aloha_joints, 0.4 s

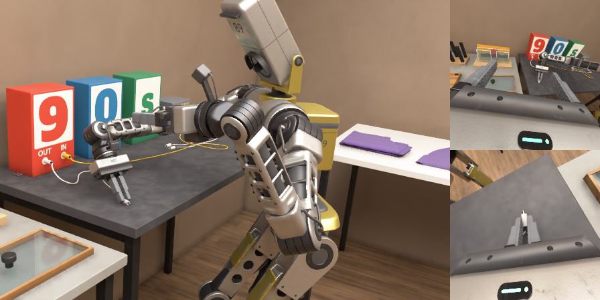R joints 68 21 -70 67 -74 88 -84, 461 -24 17, -39 52 -76, 80 60 0, 11. L joints 26 57 33 101 -63 87 -30, 403 366 353, 58 -80 -16, -81 -59 -2, 110. Torso joints 362. Base. Camera 504 1348 580, -22 -93 -28, -97 21 9
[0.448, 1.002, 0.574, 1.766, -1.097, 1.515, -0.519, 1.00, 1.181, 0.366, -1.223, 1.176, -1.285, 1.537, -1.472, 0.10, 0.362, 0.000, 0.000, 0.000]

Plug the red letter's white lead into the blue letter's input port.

[0.448, 1.002, 0.574, 1.766, -1.097, 1.515, -0.519, 1.00, 1.200, 0.421, -1.198, 1.279, -1.276, 1.500, -1.329, 0.00, 0.362, 0.000, 0.000, 0.000]
